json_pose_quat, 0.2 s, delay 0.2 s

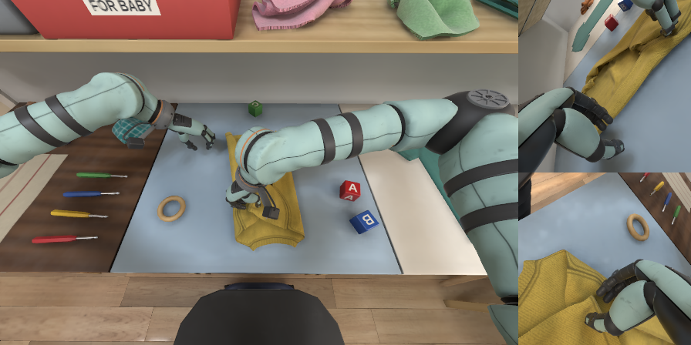R 396 24 36, 0 -34 -94, 10 94 -34, 25, tips 13 20 104, 18 58 105, 3 58 105. L 558 166 72, 10 0 -99, -18 98 -2, 24, tips 13 -21 105, 17 -58 106, 4 -58 106. Base. Head 0 40. Camera 231 1 448, 54 0 -84, 0 -100 0
{"right": {"position": [0.396, 0.024, 0.036], "rotation": [0.010, 0.047, 0.984, -0.174], "gripper": 0.025, "thumb": [0.013, 0.020, 0.104], "index": [0.018, 0.058, 0.105], "middle": [0.003, 0.058, 0.105]}, "left": {"position": [0.558, 0.166, 0.072], "rotation": [0.052, -0.092, 0.994, -0.004], "gripper": 0.024, "thumb": [0.013, -0.021, 0.105], "index": [0.017, -0.058, 0.106], "middle": [0.004, -0.058, 0.106]}, "base": [0.000, 0.000, 0.000], "head": [0.000, 0.700]}

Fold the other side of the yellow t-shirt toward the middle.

{"right": {"position": [0.401, 0.015, 0.064], "rotation": [0.008, 0.052, 0.988, -0.146], "middle": [0.004, 0.059, 0.105]}, "left": {"rotation": [0.053, -0.092, 0.994, -0.003]}, "head": [0.002, 0.699]}
